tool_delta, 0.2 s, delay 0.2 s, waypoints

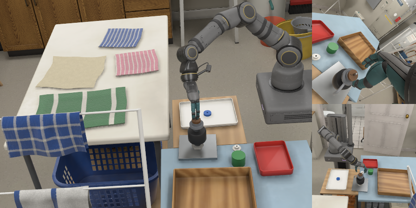R 48 1032 1336, 0 100 0, 1 0 -100, 53, tips 13 7 105, 18 72 106, 3 72 105. Base. Camera 1221, -6 59 80, 100 10 0

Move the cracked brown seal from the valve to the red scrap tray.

R501498529500499499492t501508500i500496500m501497500 B500500500
